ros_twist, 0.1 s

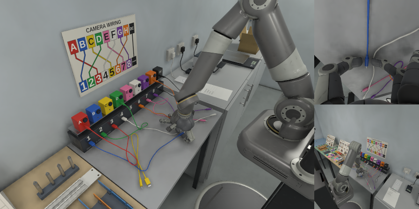R 419 180 856, 14 -15 -98, 99 -7 15, 21, tips 0 -23 157, 30 125 157, 0 21 160, -30 124 158. Base. Camera 1 725 1558, 59 -54 -60, -67 -75 1

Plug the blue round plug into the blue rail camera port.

twist: {linear: {x: 0.000, y: 0.000, z: 0.000}, angular: {x: 0.00, y: 0.00, z: 0.00}}
gripper: {position: 0.015}
thumb: {thumb_x: 0.000, thumb_y: 0.018, thumb_z: -0.001}
index: {index_x: 0.000, index_y: 0.000, index_z: 0.000}
middle: {middle_x: 0.000, middle_y: -0.019, middle_z: 0.000}
ring: {ring_x: 0.000, ring_y: 0.000, ring_z: 0.000}
cmd_vel: {linear: {x: 0.000, y: 0.000}, angular: {z: 0.00}}
